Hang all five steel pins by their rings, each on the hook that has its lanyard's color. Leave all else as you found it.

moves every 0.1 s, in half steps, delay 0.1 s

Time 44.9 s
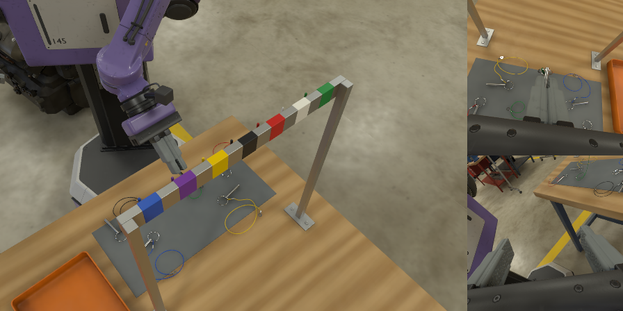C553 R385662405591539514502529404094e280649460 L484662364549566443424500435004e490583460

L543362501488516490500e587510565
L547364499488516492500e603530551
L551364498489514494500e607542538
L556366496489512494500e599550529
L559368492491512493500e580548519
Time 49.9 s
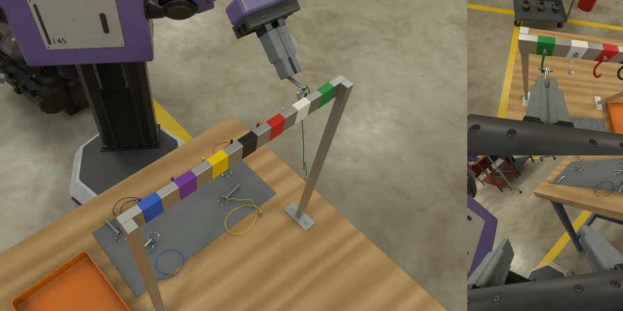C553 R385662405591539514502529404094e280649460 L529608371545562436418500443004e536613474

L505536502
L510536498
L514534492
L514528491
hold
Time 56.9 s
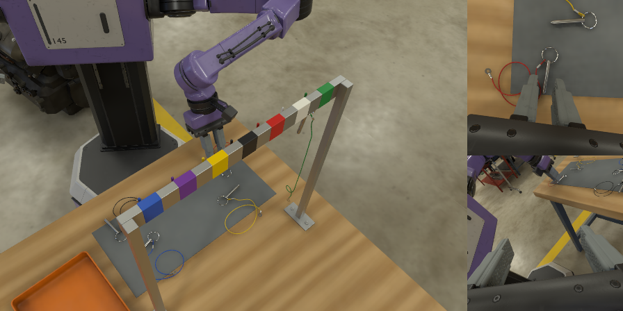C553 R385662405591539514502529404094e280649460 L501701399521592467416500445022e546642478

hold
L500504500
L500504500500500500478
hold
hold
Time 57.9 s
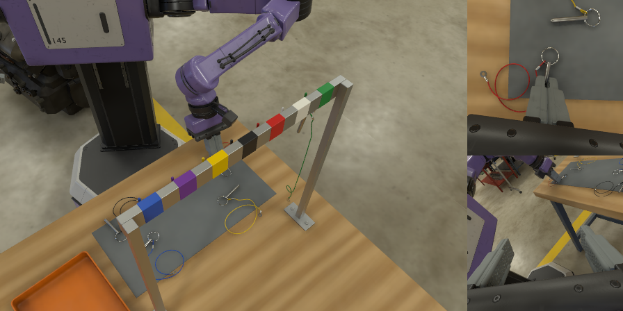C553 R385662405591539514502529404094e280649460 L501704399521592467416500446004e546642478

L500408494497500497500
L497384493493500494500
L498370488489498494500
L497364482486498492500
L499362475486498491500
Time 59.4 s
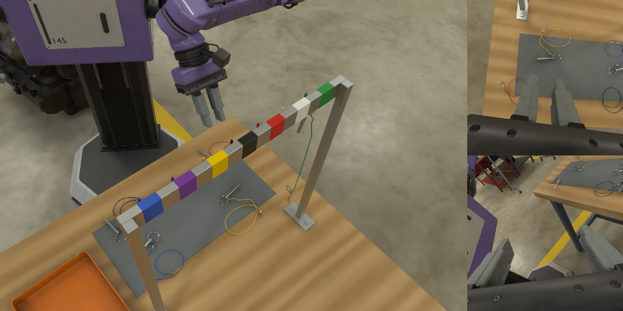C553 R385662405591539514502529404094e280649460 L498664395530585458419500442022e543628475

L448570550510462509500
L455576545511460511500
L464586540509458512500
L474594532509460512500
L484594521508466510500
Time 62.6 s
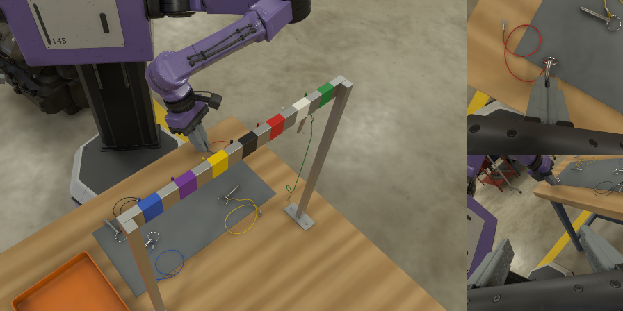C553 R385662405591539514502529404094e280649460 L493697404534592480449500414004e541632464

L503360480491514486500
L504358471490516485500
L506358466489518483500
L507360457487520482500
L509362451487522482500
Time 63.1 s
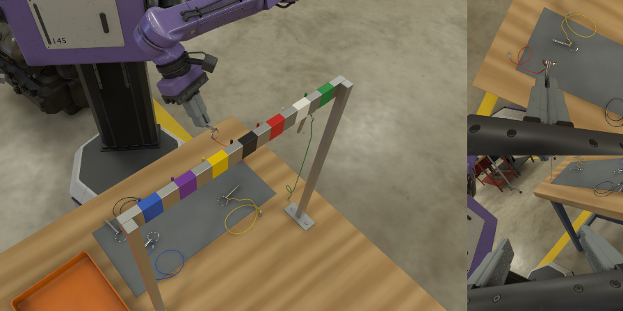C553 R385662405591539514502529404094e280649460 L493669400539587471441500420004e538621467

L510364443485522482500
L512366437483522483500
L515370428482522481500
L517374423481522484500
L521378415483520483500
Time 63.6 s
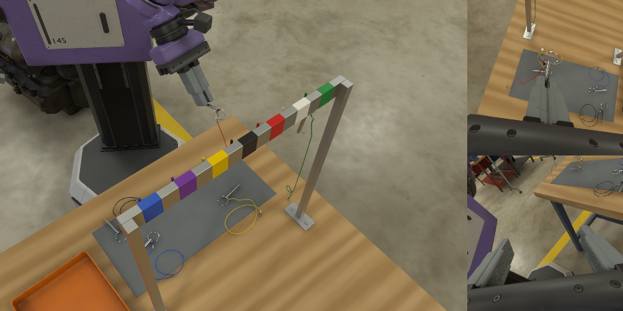C553 R385662405591539514502529404094e280649460 L495642388544578456429500430004e533611468

L523384410482520486500
L527392402484518487500
L531402396486516491500
L536416394488512492500
L541432394492508495500
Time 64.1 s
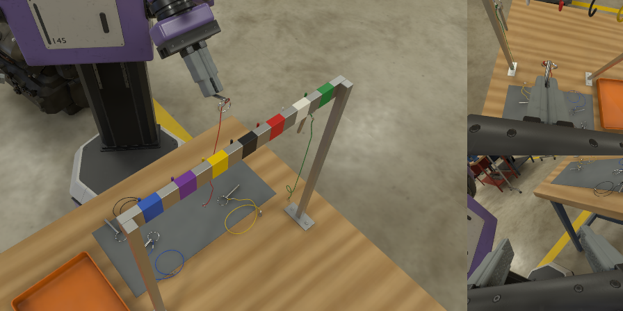C553 R385662405591539514502529404094e280649460 L500618370544569442420501440004e527604464

L543456406
L542476424
L529492453
L517498476
hold
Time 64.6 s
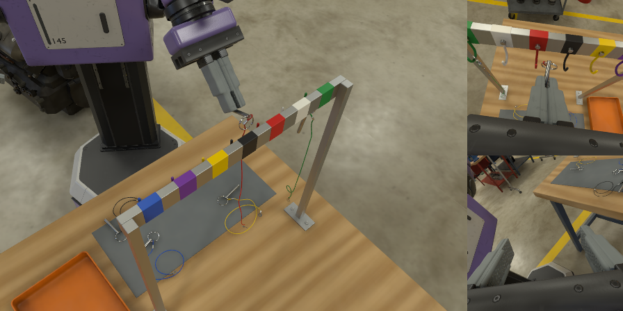C553 R385662405591539514502529404094e280649460 L508609352544566439418501442004e521603455

hold
L500500500498500501500
hold
hold
hold
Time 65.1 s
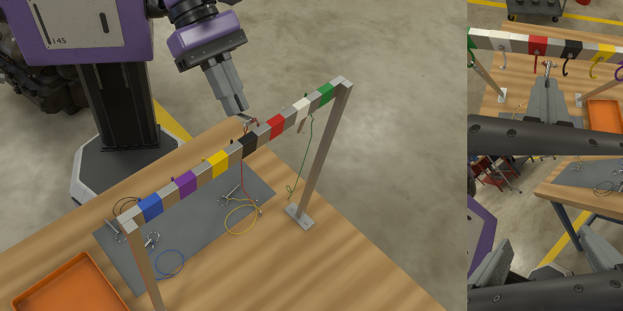C553 R385662405591539514502529404094e280649460 L509609351544565438418500443004e521603455

hold
hold
hold
hold
hold
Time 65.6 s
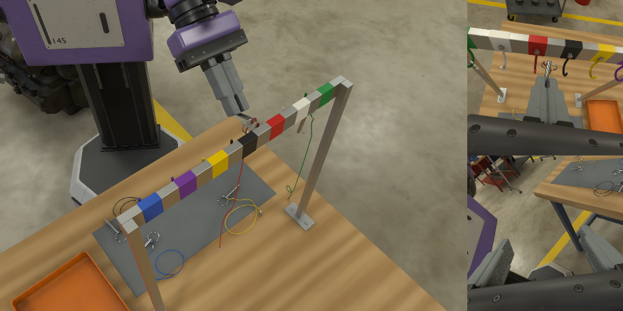C553 R385662405591539514502529404094e280649460 L509609351543565438418500443004e521603455

hold
hold
hold
hold
hold
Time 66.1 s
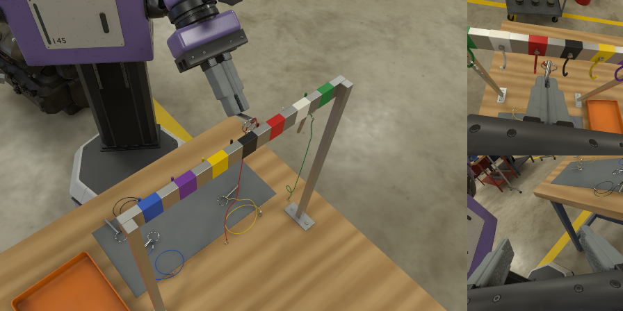C553 R385662405591539514502529404094e280649460 L509609351543565438418500443004e521603455

L509506495
L515510490
L520512497
L516510509
L504508522e518512513
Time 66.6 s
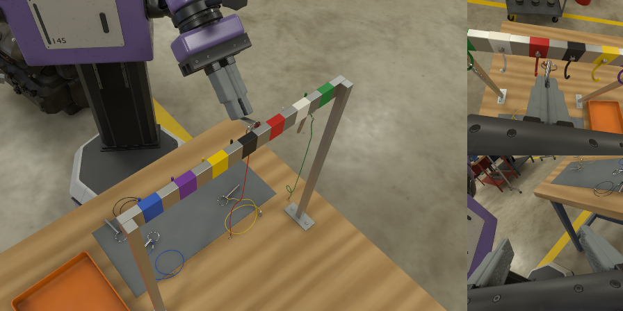C553 R385662405591539514502529404094e280649460 L511610350544565438418500443004e522604454

L493508526
L487516527
L487524522
L491530516
L498534511
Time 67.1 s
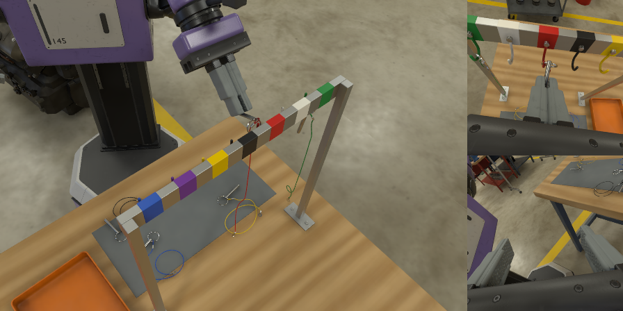C553 R385662405591539514502529404094e280649460 L510613355544565438418500443004e525606457

L504536505
L508536499
L512534493
L514528491
L510520492
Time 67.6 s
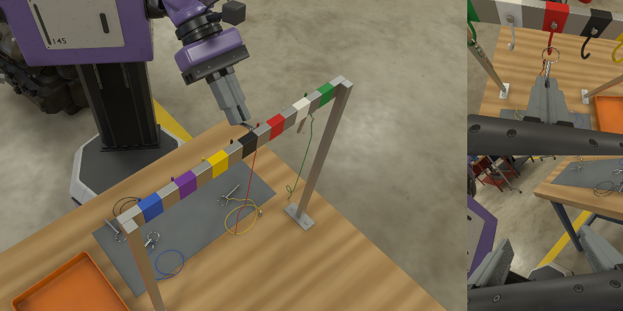C553 R385662405591539514502529404094e280649460 L511620356544565438418500442004e528609458

hold
hold
hold
hold
hold
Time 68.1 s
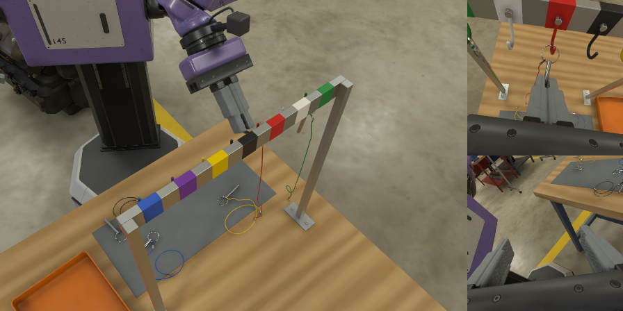C553 R385662405591539514502529404094e280649460 L512622354544565438418500442004e529610458

hold
hold
hold
hold
hold
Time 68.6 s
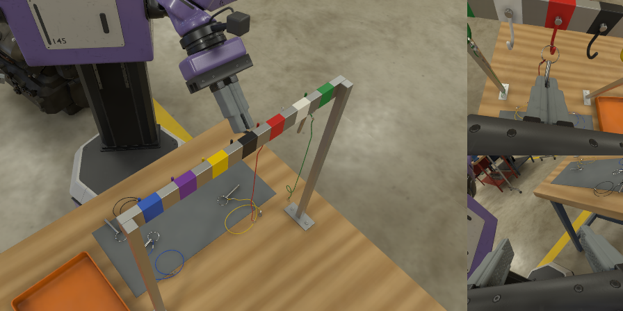C553 R385662405591539514502529404094e280649460 L512622354543565438418500443004e529610458

hold
hold
hold
hold
hold
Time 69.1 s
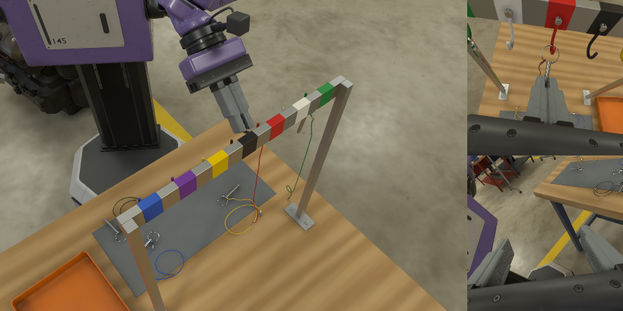C553 R385662405591539514502529404094e280649460 L512622354543565438418500443004e529610458

hold
hold
hold
hold
hold
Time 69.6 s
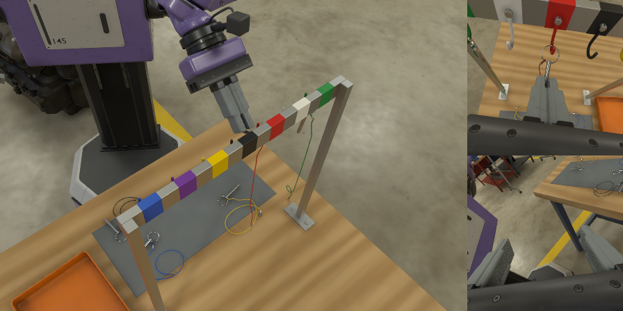C553 R385662405591539514502529404094e280649460 L512622354543565438418500443004e529610458

hold
hold
hold
hold
hold
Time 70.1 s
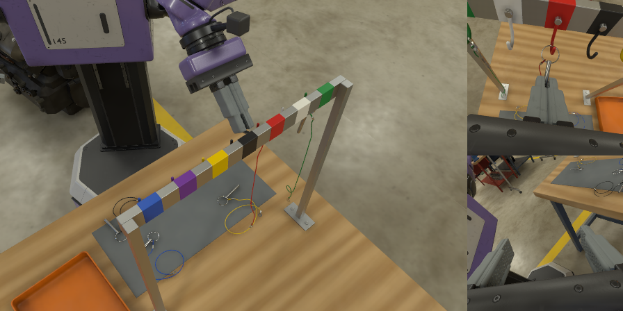C553 R385662405591539514502529404094e280649460 L512622354543565438418500443004e529610458

hold
L500500500500500500518
hold
hold
hold
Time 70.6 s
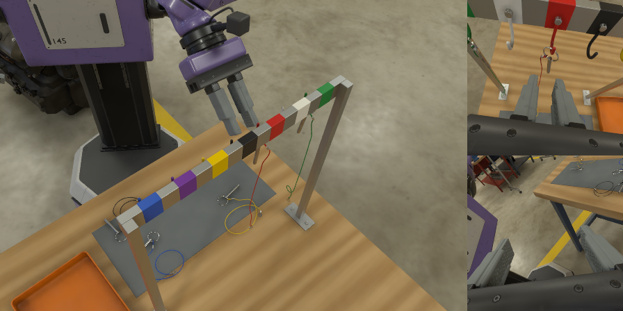C553 R385662405591539514502529404094e280649460 L512622354543565438418500443022e529610458

L500500504
L489510528500502500500
L483526556500508500500
L484548575503520501500
L494566579503532501500
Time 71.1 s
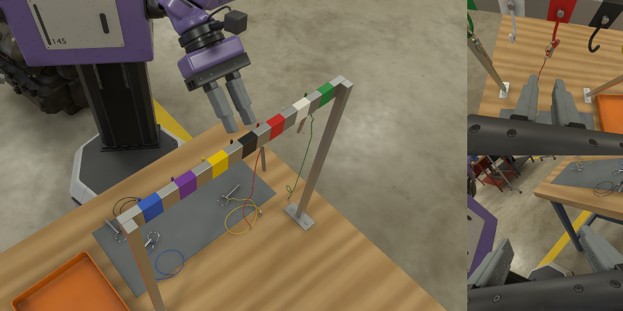C553 R385662404591539514502529404094e280649460 L511624358543565437417500444022e530611460

L506576571505542502500
L512580560505548502500
L515578550505550502500
L515574544505550502500
L515572539505550502500
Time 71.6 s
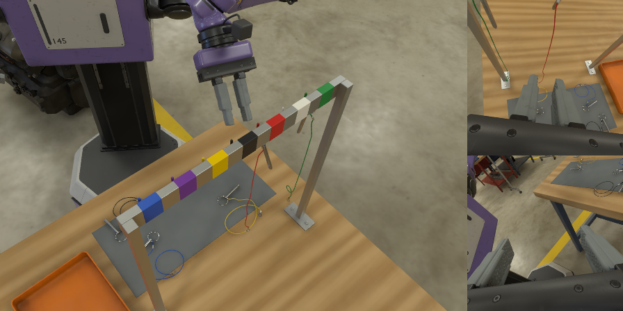C553 R385662405591539514502529404094e280649460 L511638372524567430405500468022e543628476

L515572535507548502500
L514572531506548500500
L515572528506548500500
L514570527504550500500
L514572527504550500500
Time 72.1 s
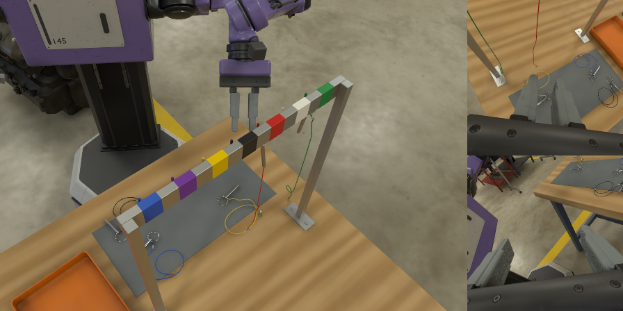C553 R385662405591539514502529404094e280649460 L514653379499570428400501502022e547646489

L514574525504550500500
L513578523504548500500
L512580521506548498500
L512586519506548498500
L511594517506550498500
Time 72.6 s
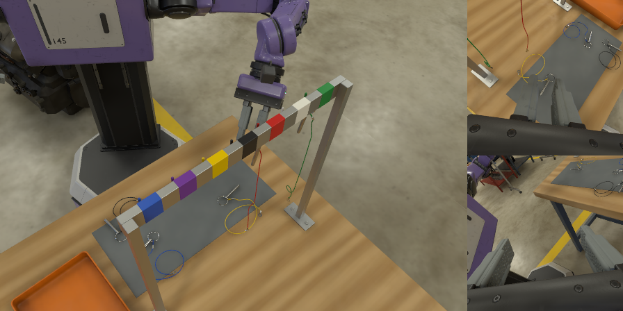C553 R385662405591539514502529404094e280649460 L517668384475572435407500536022e546656497

L507600512504548499500
L502604506504540499500
L498598501502528499500
L497570499
L499538498499506498500
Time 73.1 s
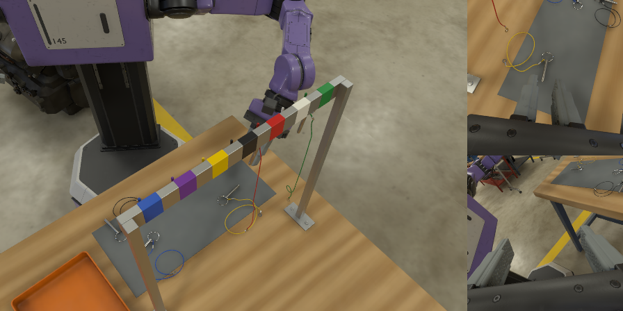C553 R385662405591539514502529404094e280649460 L518688386458574448422500563022e546657497

hold
hold
hold
hold
hold
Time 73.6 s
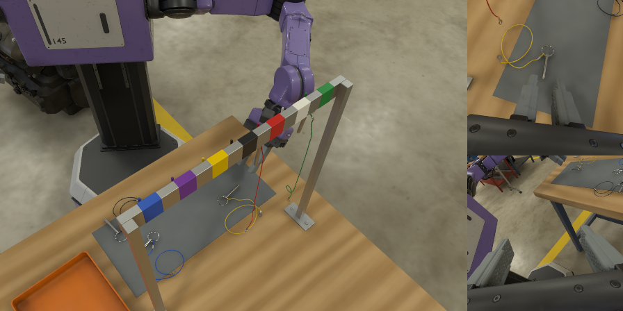C553 R385662405591539514502529404094e280649460 L518693386457574449424500565022e546657497

L485508482500502500500
L470520467
L461536455500504500500
L467548459500504500500
L477548473
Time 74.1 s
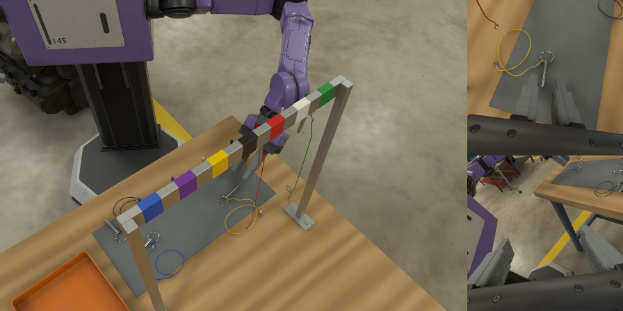C553 R385662405591539514502529404094e280649460 L514695381456575450425500566022e546653493

L488542485
L495528493
hold
hold
L500504500500500500478
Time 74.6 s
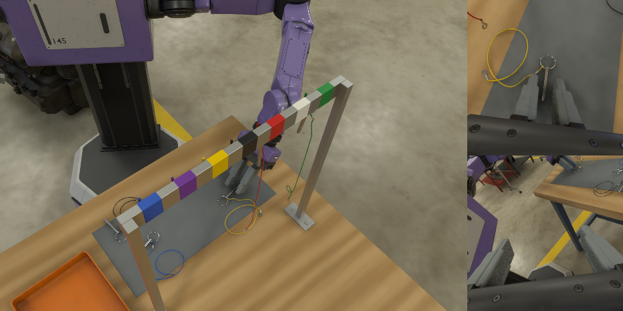C553 R385662405591539514502529404094e280649460 L511703378455574450426500567022e547649487

hold
L500504500
hold
hold
hold
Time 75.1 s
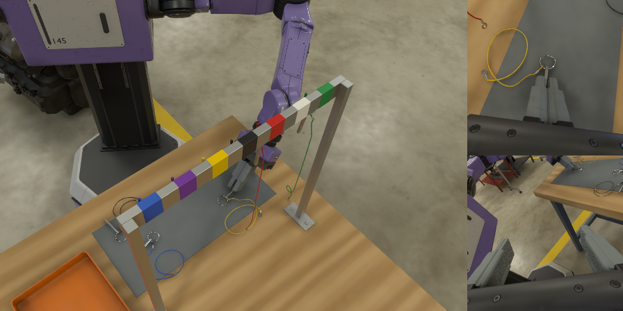C553 R385662405591539514502529404094e280649460 L511703378455574450426500567004e547649487

L499476498
L497446497500498500500
L494408496498488501500
L489386498497476503500
L483374496495464504500
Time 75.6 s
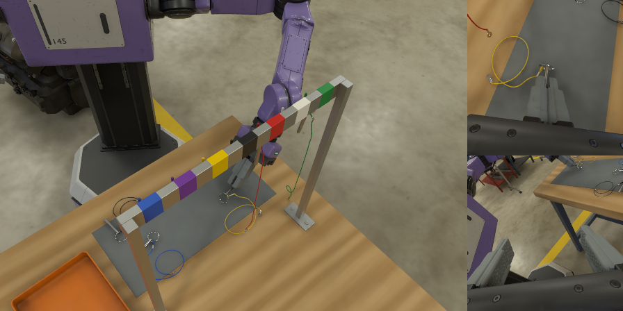C553 R385662405591539514502529404094e280649460 L511696377456574449425500566004e547649488

L480374493495458504500
L478378487495454504500
L476386483493452503500
L474392482493452503500
L471398481493452503500
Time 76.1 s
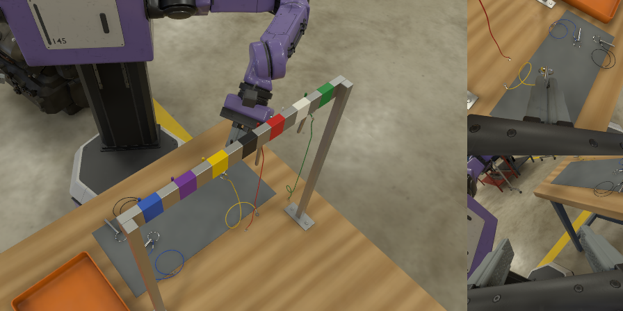C553 R385662405591539514502529404094e280649460 L507671376471571437409500542004e547648489

L470402477493452503500
L469404475492452501500
L468406472492452501500
L467408470492452501500
L467408465491452499500
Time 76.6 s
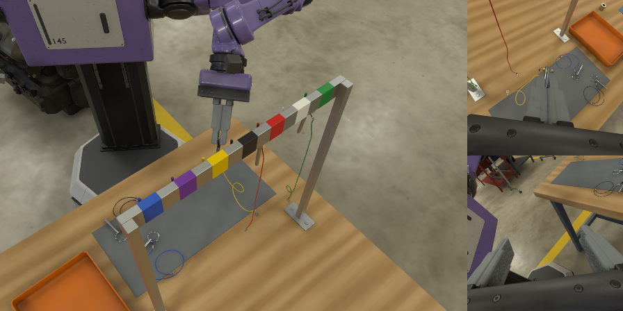C553 R385662405591539514502529404094e280649460 L501651371493568427400500509004e545635482

L466408462491452499500e453400434
L466408455491452499500
L462408452491454499500
L461406444492454497500
L461404438492454497500
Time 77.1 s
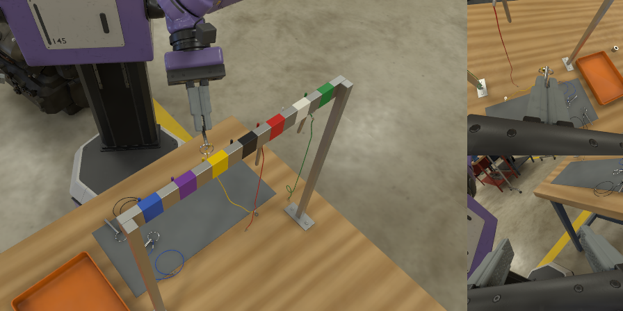C553 R385662405591539514502529404094e280649460 L495633363519564425403500476004e536615468

L464400428492454497500
L467404420492458497500
L476410411494466496500
L490424407495478498500
L508448414497488497500
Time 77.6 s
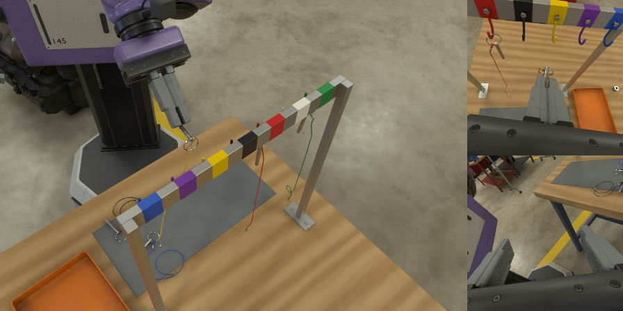C553 R385662405591539514502529404094e280649460 L488613348542560432415500447004e512597452

L520470430
L521488455
L517496476
hold
hold
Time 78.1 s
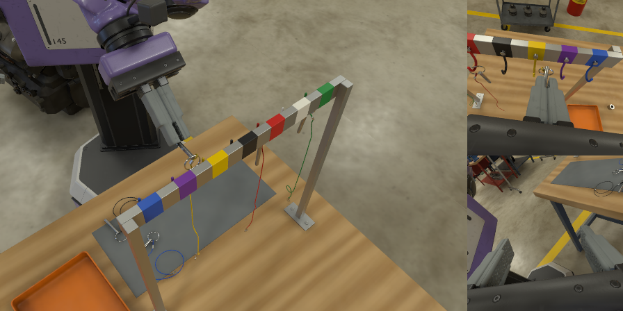C553 R385662405591539514502529404094e280649460 L490606335547559434418500443004e501597443

hold
hold
L509502495
L519504493
L520504501
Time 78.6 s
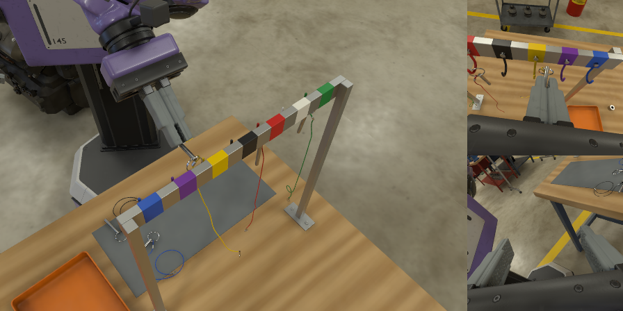C553 R385662405591539514502529404094e280649460 L490606335547559434418501443004e501598443

L516504513
L500504523
L489506528
L485512527
L487522522
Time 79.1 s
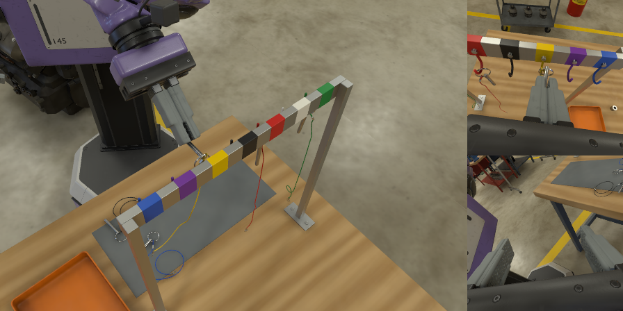C553 R385662405591539514502529404094e280649460 L492607337547558434418500443004e504598445

L493530515
L500534511
L504536505501500502500
L508536499
L512532493
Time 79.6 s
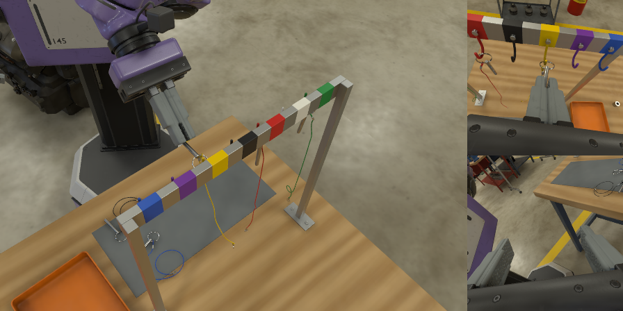C553 R385662405591539514502529404094e280649460 L491613340547559434418500443004e507598447

L514528491
L510520492
hold
hold
hold
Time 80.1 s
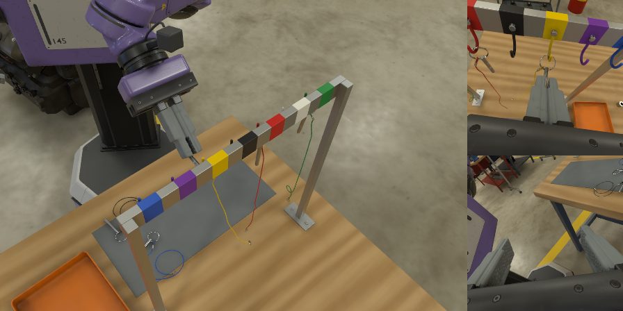C553 R385662405591539514502529404094e280649460 L493618339546559434418500443004e509600446

hold
hold
hold
hold
hold
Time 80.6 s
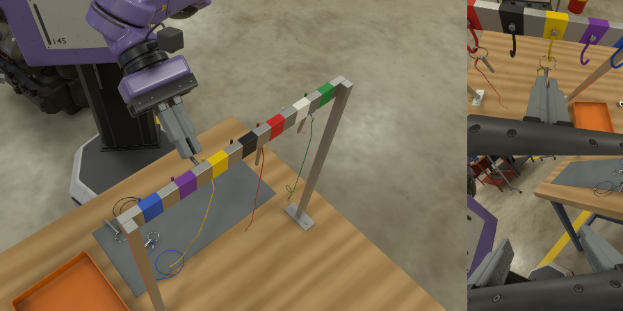C553 R385662405591539514502529404094e280649460 L493618339546559434418500443004e510600446

hold
hold
hold
hold
hold
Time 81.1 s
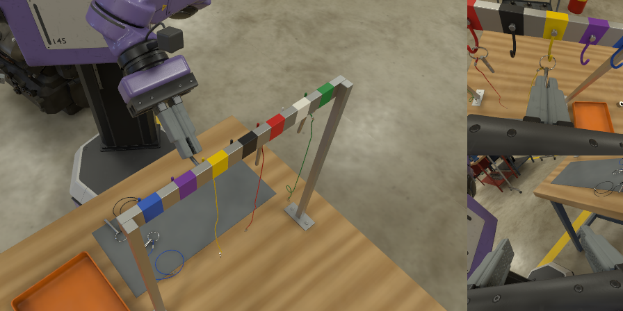C553 R385662405591539514502529404094e280649460 L493618339546559434418500443004e510600446

hold
hold
hold
hold
hold
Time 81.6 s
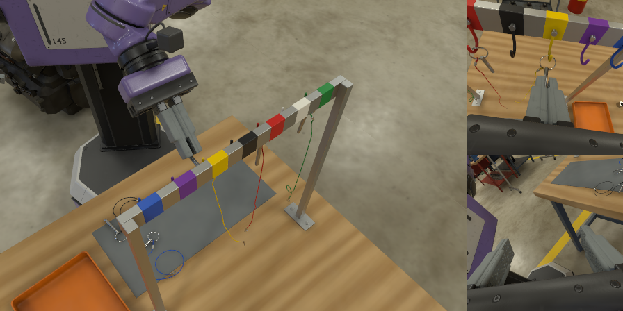C553 R385662405591539514502529404094e280649460 L493618339546559434418500443004e510600446

hold
hold
hold
hold
hold
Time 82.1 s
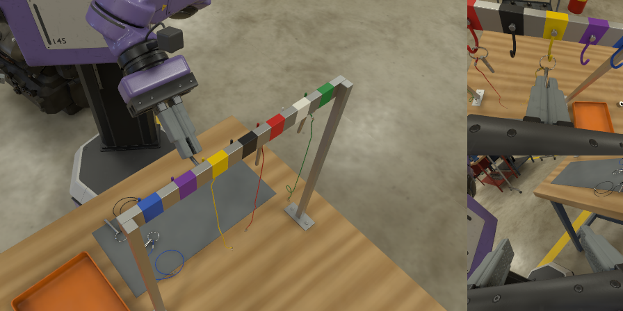C553 R385662405591539514502529404094e280649460 L493618339546559434418500443004e510600446

hold
hold
hold
hold
hold
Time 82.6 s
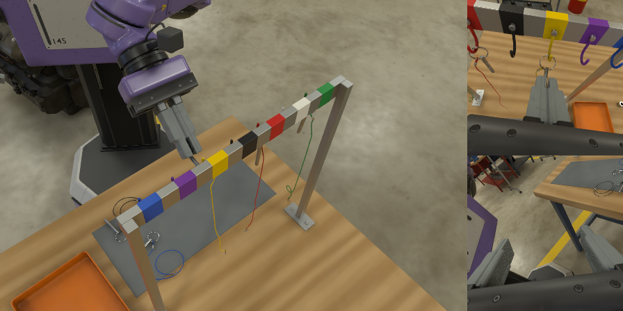C553 R385662405591539514502529404094e280649460 L493618339546559434418500443004e510600446

hold
hold
hold
hold
hold
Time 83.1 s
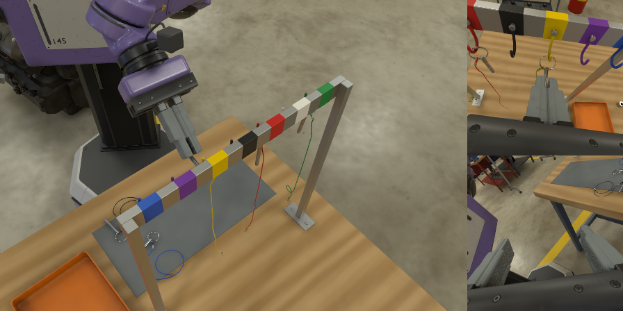C553 R385662405591539514502529404094e280649460 L493618339546559434418500443004e510600446

hold
hold
hold
hold
hold
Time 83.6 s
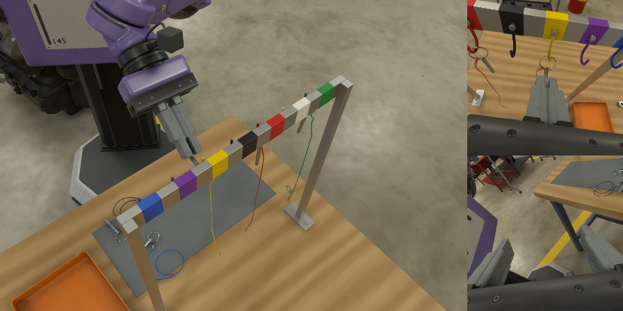C553 R385662405591539514502529404094e280649460 L493618339546559434418500443004e510600446

hold
hold
hold
hold
L500500500500500500518
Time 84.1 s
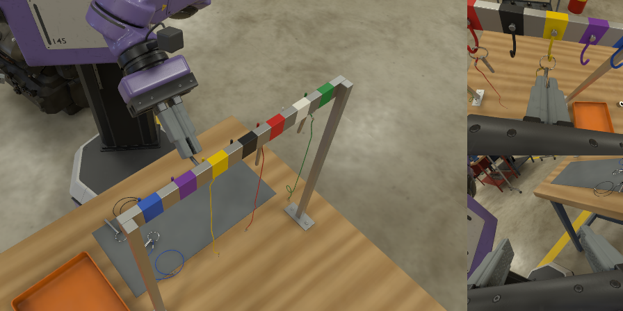C553 R385662405591539514502529404094e280649460 L493618339546559434418500443004e510600446

hold
hold
hold
L497502508
L480508531500498500500
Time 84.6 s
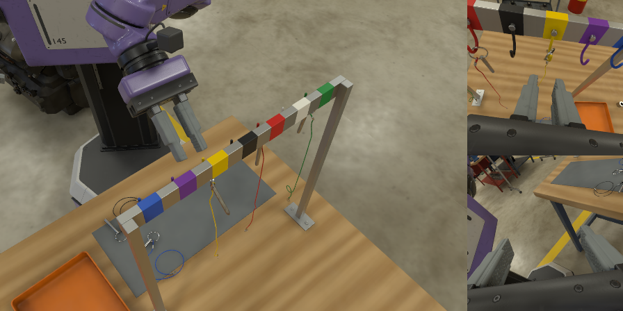C553 R385662405591539514502529404094e280649460 L493618339546559434418500443022e510600446

L463516555503492501500
L449530562507478506500
L443540554511466511500
L446550538515458516500
L451556523515454518500
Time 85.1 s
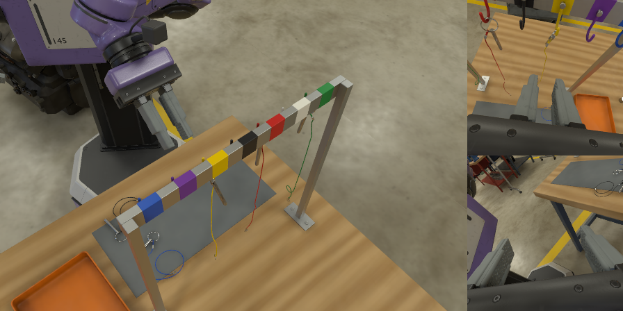C553 R385662405591539514502529404094e280649460 L486622347550562439423499436022e507597448

L457558512513452518500
L462558508512452519500
L467556502510454520500
L470554499508454521500
L473554496508454521500
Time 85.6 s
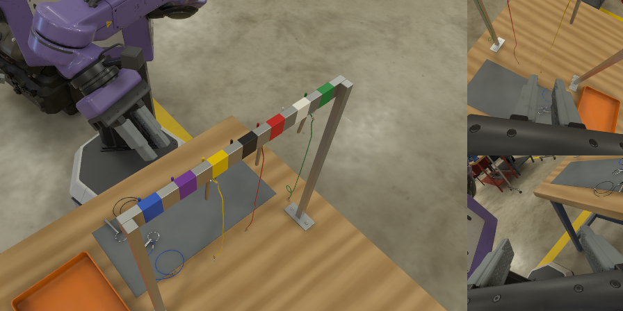C553 R385662405591539514502529404094e280649460 L477633350557573464449498414022e494598439

L473554496506454521500
L474552495504454522500
L476552494502456523500
L478552493502456521500
L479552491500456522500
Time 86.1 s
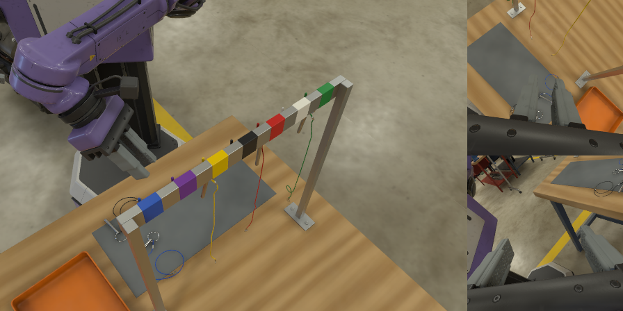C553 R385662405591539514502529404094e280649460 L472644349554583485480496402022e484605430

L479552491500454522500
L479552489498454522500
L480554488495454521500
L480554488493454522500
L483554489491454521500
